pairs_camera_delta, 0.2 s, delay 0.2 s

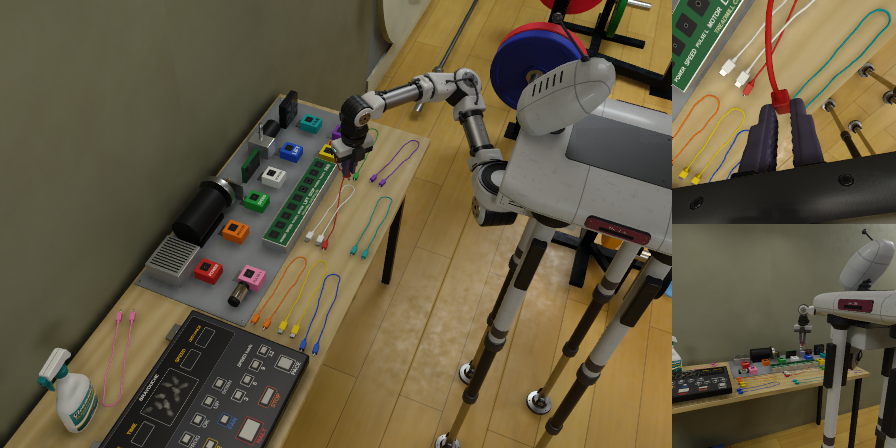R 36 -153 1893, -8 62 78, 86 -36 38, 13. Base. Camera 2415, 4 -66 -75

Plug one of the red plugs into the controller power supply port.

position x=+19 y=-65 z=-41 rotation rx=+18.2 ry=-23.2 rz=-3.9 grip=-13 | base forward=+0 left=+0 turn_left=+0.0
